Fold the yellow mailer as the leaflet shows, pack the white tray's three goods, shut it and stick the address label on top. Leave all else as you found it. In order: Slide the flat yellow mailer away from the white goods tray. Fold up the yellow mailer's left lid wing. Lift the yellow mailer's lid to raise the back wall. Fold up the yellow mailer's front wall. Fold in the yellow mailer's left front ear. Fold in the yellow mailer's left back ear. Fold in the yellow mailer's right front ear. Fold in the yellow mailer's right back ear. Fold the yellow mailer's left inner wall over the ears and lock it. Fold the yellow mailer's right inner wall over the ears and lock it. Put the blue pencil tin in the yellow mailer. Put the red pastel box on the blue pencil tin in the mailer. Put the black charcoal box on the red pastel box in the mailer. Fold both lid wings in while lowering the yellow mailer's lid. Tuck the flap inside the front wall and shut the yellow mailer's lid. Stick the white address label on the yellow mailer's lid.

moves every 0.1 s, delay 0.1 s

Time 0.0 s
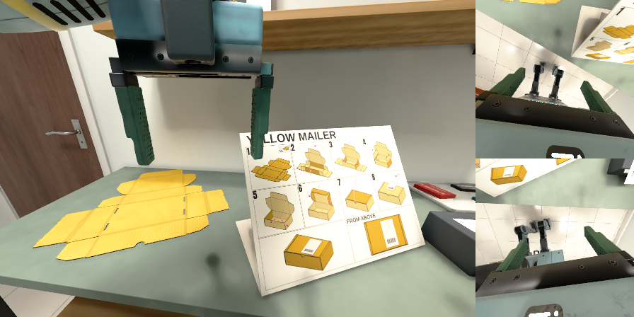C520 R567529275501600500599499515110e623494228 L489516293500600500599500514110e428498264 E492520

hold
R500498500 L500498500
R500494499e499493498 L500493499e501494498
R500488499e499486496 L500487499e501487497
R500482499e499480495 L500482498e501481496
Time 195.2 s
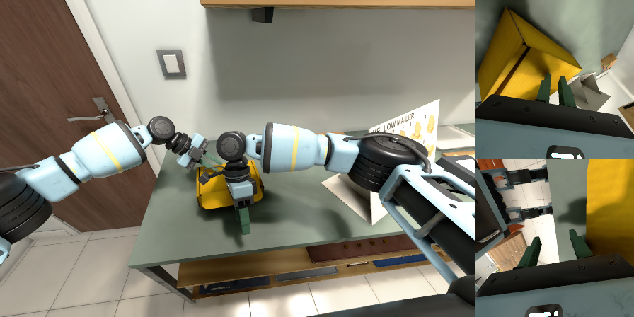C542 R503607300513584447479554581056e570556308 L482601354572569503552442563016e406560286 E493542

R501500501501500500500e501496500 L505514520
R499502502508500501500e505491500 L502518507
R498504504515500503500 L501522497
R499504507517500505500 L501521495
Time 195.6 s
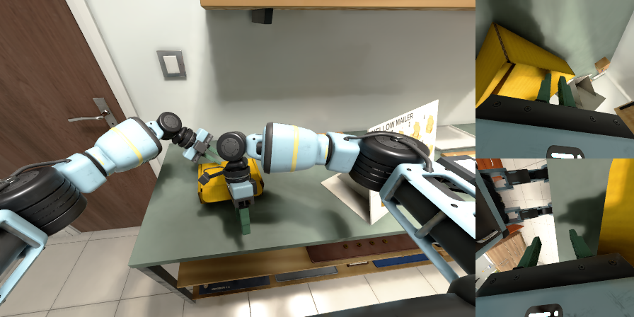C542 R503608301512588454478547585056e572553309 L484603361573568504551441562013e412562289 E493542

R498503509518500505500 L501520495
R498500512518501505500
R497495514517500505500
R496491519515500504500
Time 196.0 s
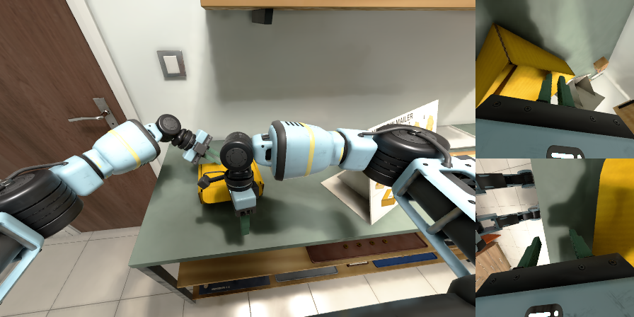C542 R502608304505598479476521595056e576549308 L484603361574567505551440561012e411562288 E493542

R494488523513500503500
R493490526512500503500e500486500
R492494529513500504500
R491498534515500504500
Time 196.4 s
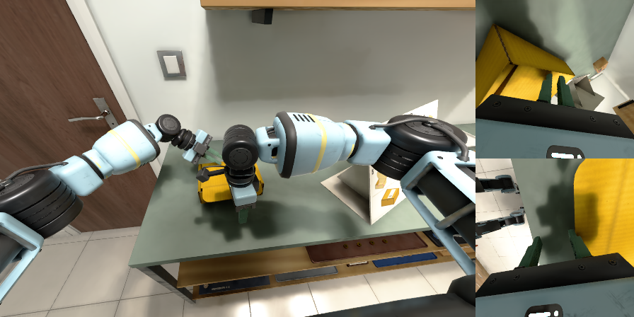C542 R500604312501600498475502597052e576544308 L483603362574567507550439561011e411562288 E493542

R491502533514500504500
R492502522509499503500
R495499508503499502500
R500492489497499500500 L502524494
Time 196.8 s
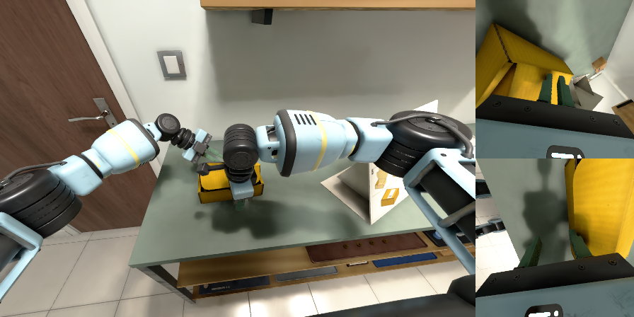C542 R499605321498599512476487596054e576544308 L484602361574567506550439562012e411562288 E493542

R505486473493499499500
R507482466493499498500
R508479467494499498500e506485498
R507471476496499499500
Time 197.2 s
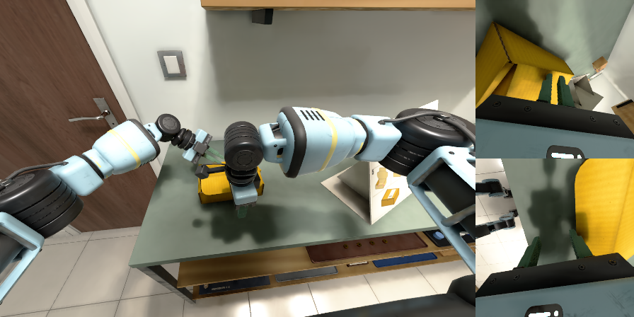C542 R501599309499600504476496597056e579541308 L484603361574567505550440562012e411562288 E493542

R505463487
R501459499500500500500
R498461510501500500500
R494474525501500500500
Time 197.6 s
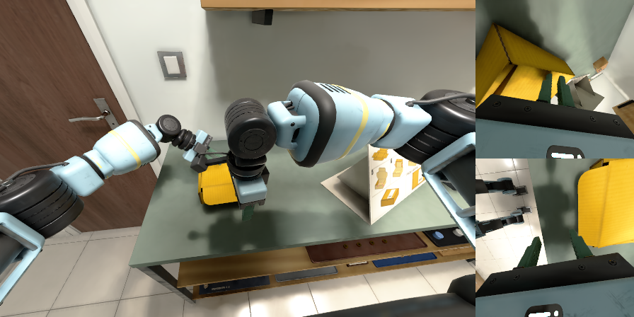C542 R502583305499600503475497597056e579532307 L484603361574567506550439562012e411562288 E493542

R491488537501500500500
R490498543501500501500e488499502
R490500541
R494501526501500500500
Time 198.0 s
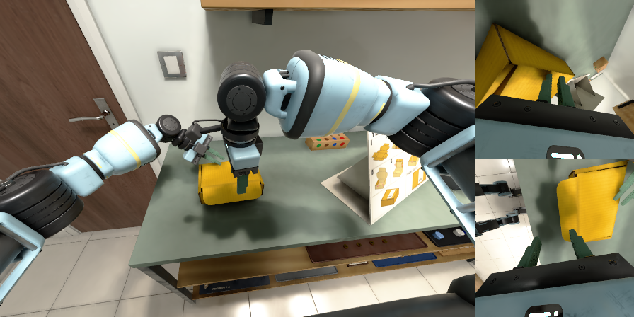C542 R499578319499600504475496597056e574531307 L484603361574567506550439562012e411562288 E493542

R498501510
hold
R500501502
R500502501 L501520496
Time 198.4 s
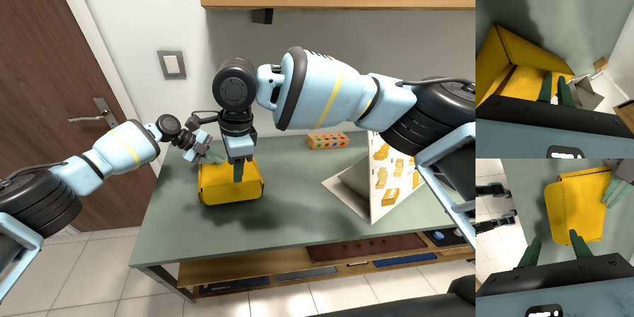C542 R497577323499600505475495597056e573531307 L484603361574567506550439562012e411562288 E493542

R502506494497501500500 L500515497
R504511487495501499500 L500511497
R505513483494502499500 L501509492
R504513482494502499500 L501509486
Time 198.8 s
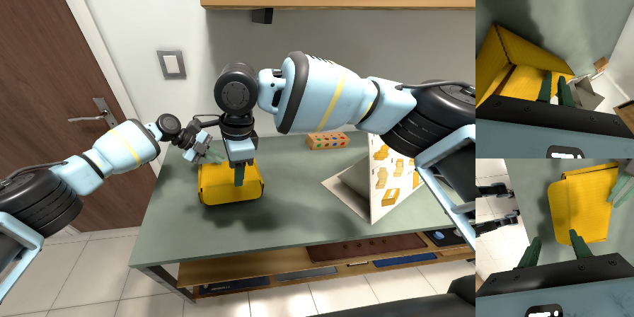C542 R498580319500600501476499597056e575533307 L484602360573568505551440562014e410562288 E493542

R504512482494502498500 L502510482e486500495
R504513482494502498500 L503510480
R505513482494502499500e504506500 L503510479
R505513482494502499500e503506500 L503509479
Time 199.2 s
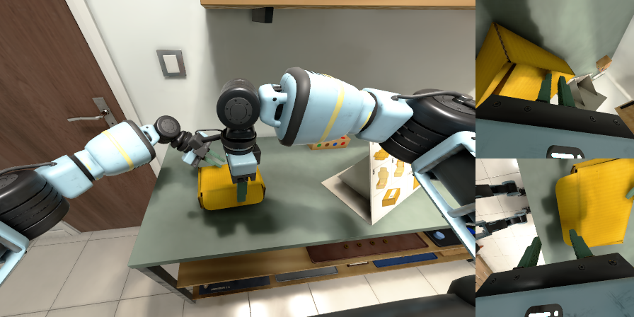C542 R500586311502600492480508598056e576536307 L485602354573568505551440562014e404560285 E493542

R505513482494502499500e503507500 L503509479
R504513483494502499500 L502510480
R502507490496501499500 L502510486
hold
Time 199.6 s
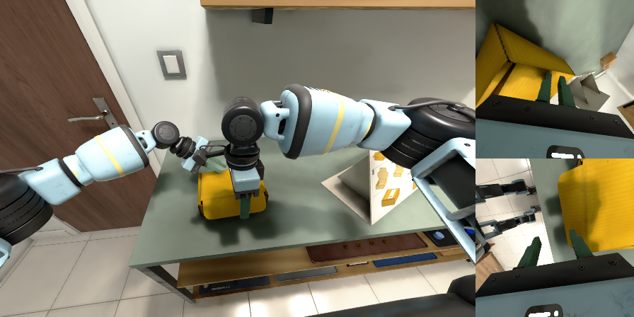C542 R502591304503599484483517597056e577540307 L486603348573568505551441562014e400561283 E493542

hold
hold
hold
hold
R500516496494500499500 L500507497
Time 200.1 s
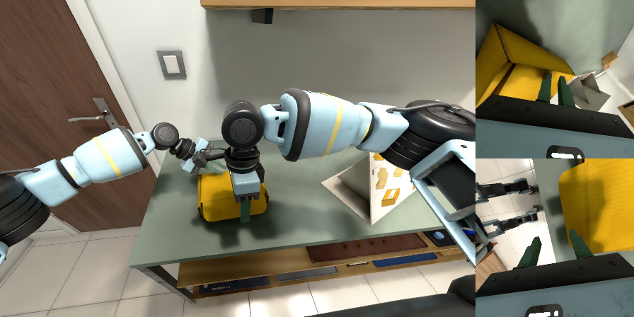C542 R502591303503599483483517597056e577540307 L486603347573568505551441562014e400561283 E493542

R499530493489500498500 L500505498
R499532495488500498500
R499524500489500499500 L499506498
R500519502492500499500 L499506498
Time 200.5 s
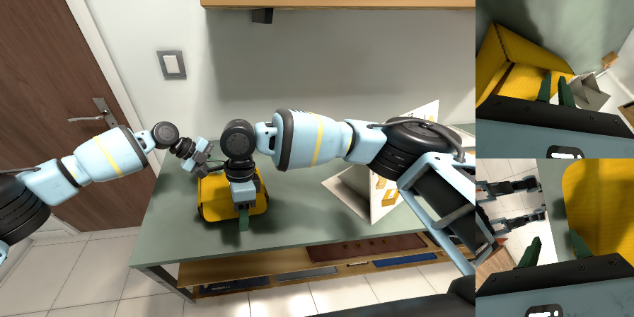C542 R502603301506594467483533593056e575549308 L486602347573568504552441562015e400560283 E493542

R500516502495500499500 L499505499
R500509501 L499501503499501501500
R500503501 L500496510500502501500
L500495520500503501500
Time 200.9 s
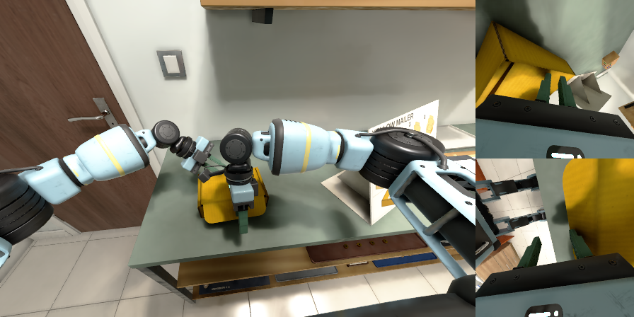C542 R502607302507593463484538591056e574552308 L486601349572569503553442562016e402560285 E493542

L501499524500505501500
L502508519500505500500
L502516512500503500500
L501518502
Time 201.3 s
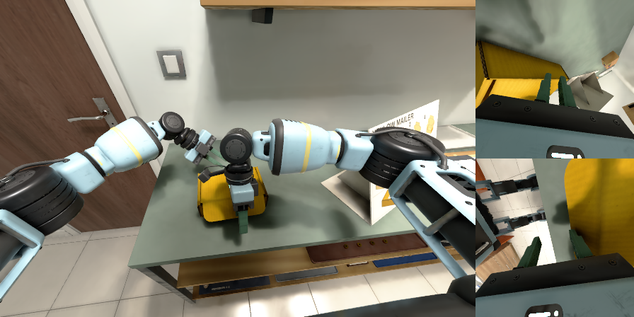C542 R502607302506593463484537591056e574552308 L487604357572569498557442558016e414562289 E493542

L501514495
L500509495
hold
hold
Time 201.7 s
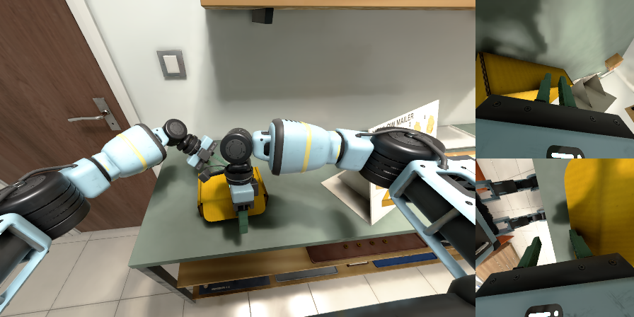C542 R502607302506593463484537591056e574552308 L487608356572569498557442558016e413564288 E493542

hold
R500501494495500499500 L501500497
R500502487489500498500e494504501 L502500495500501500500
R500502485487500498500e495507500 L501501496
R501501487489500498500
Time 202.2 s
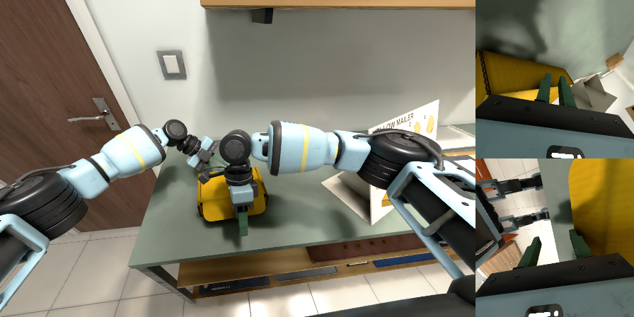C542 R502607298508588454485547587056e573554308 L488608355572569498557442558016e412564288 E493542

R501500491493500499500
R500501497498500500500
R499502501507500501500
R499504504515500502500
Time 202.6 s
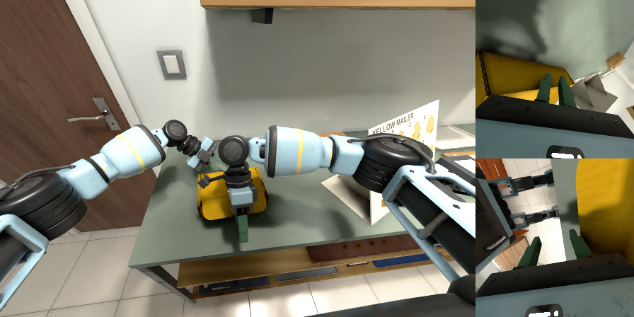C542 R502608296509585448485553584056e573555308 L487608355572569498558442558016e412564288 E493542

R500504506518501503500
R500502507518501503500
R499499509518500503500
R497496513518500503500
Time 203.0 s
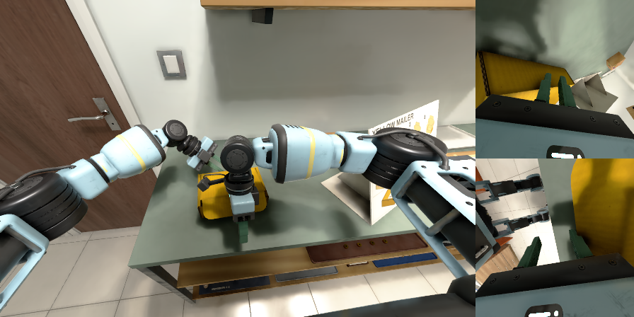C542 R502609298505596472484529594056e576551308 L488608355572569498558442558016e412564288 E493542

R496491519516500503500e503483500
R496488523514500502500
R496490526513500502500
R495495528513500502500
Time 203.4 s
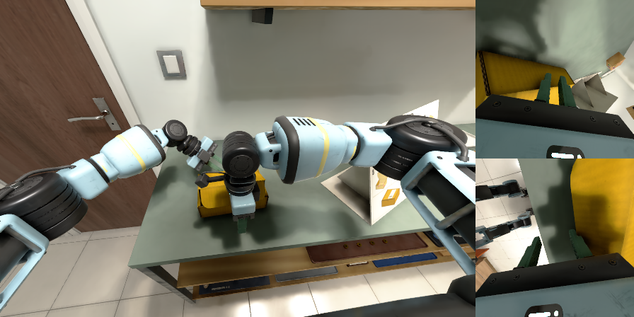C542 R500605306501600495483505598055e577545308 L487608355572569498558442558016e412564288 E493542

R495500528513500503500
R496502525512500502500
R498502515508500501500
R499500504502500500500
